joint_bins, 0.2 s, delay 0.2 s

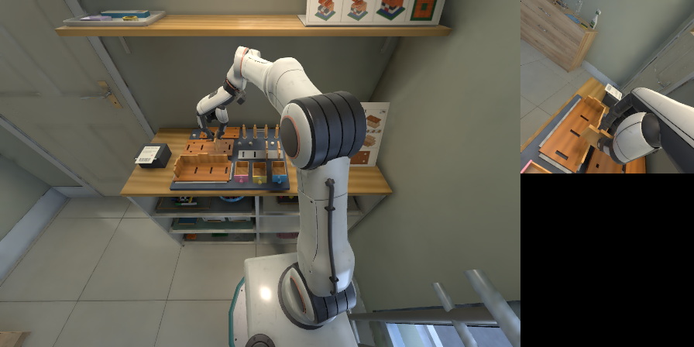R joints -11 21 80 16 84 -108, 618 259 205, 0 4 -100, 10 99 4, 2, tips 21 54 176, 34 78 177, 10 78 178, -14 60 79, -31 59 72. Torso joints 393. Base. Camera 18 148 655, 64 -8 -77, -12 -99 0

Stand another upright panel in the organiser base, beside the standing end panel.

115 129 131 133 113 141 0 128 128 128 128 128 128 128 128 128 128 128 128 128 128 128 128 128 128 128
